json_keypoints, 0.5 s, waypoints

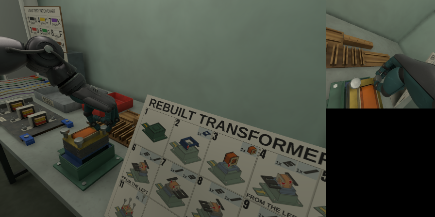R 737 -150 134, 0 0 -100, 74 -67 0, 13, tips 15 33 121, 24 61 123, 6 60 123, -9 31 76, -17 31 67. Base. Camera 463 -506 402, 79 45 -42, 53 -84 8
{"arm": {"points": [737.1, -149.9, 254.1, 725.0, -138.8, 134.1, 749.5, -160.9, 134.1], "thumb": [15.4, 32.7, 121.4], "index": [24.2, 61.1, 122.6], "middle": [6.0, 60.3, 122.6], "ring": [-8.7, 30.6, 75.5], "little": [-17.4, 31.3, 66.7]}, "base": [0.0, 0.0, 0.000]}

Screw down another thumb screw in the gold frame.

{"arm": {"points": [738.3, -149.2, 252.2, 733.7, -139.9, 132.3, 741.8, -158.1, 132.2], "thumb": [18.3, 57.3, 110.1], "index": [21.8, 47.4, 117.8], "middle": [5.0, 47.5, 116.4], "ring": [-8.6, 28.8, 68.7], "little": [-16.3, 30.0, 58.9]}, "base": [0.1, 0.0, 0.000]}
